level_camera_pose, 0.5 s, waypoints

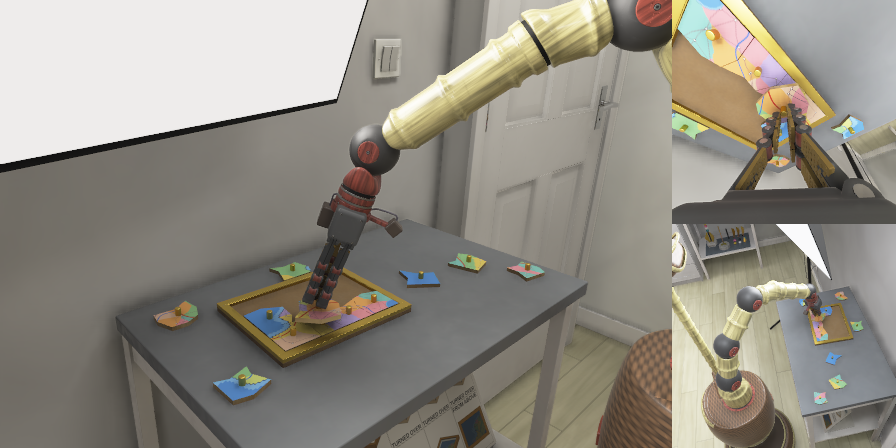R -27 450 841, -33 94 0, -3 -1 -100, 10. Base. Camera 529, 0 35 94, 100 -1 0
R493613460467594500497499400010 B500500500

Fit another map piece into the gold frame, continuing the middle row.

R487616475469594487539500408007 B499500500
